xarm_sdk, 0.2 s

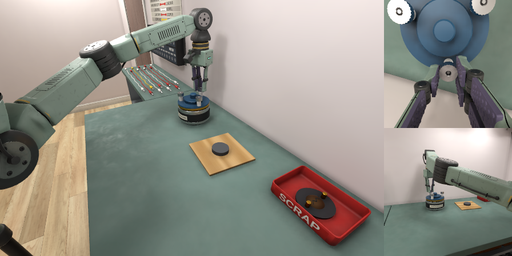R 867 52 128, 0 0 -100, -4 100 0, 23. Base. Camera 319 -465 403, 58 61 -54, 71 -70 -4
arm.set_servo_cartesian([867.3, 51.6, 128.2, 179.7, -0.1, -177.5])
arm.set_gripper_position(161)
base.move(0.0, 0.0, 0.0)

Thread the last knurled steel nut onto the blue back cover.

arm.set_servo_cartesian([867.3, 51.5, 128.2, 179.7, -0.1, -177.5])
arm.set_gripper_position(267)
base.move(0.0, 0.1, 0.0)
